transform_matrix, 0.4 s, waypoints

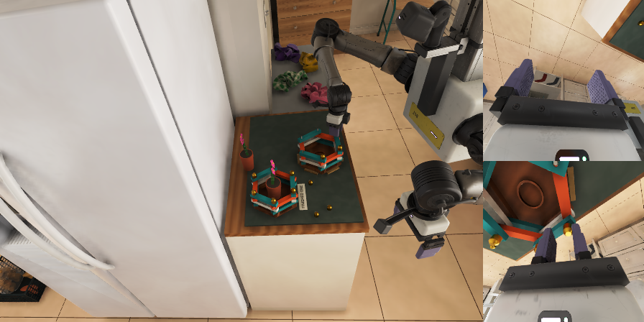R 373 -139 133, 0 1 -100, -66 -75 -1, 30. L 429 475 347, 0 0 -100, 0 -100 0, 94. Base. Camera 778 807 1036, 1 -70 -71, -98 15 -15
right matrix: 0.747 -0.665 0.001 0.373 -0.665 -0.747 0.006 -0.139 -0.003 -0.005 -1.000 0.133; gripper: 0.030
left matrix: 1.000 0.000 0.000 0.429 0.000 -1.000 0.000 0.475 0.000 0.000 -1.000 0.347; gripper: 0.094
base: 0.000 0.000 0.000

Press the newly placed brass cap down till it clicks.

right matrix: 0.747 -0.664 0.000 0.379 -0.664 -0.747 0.005 -0.129 -0.004 -0.004 -1.000 0.119
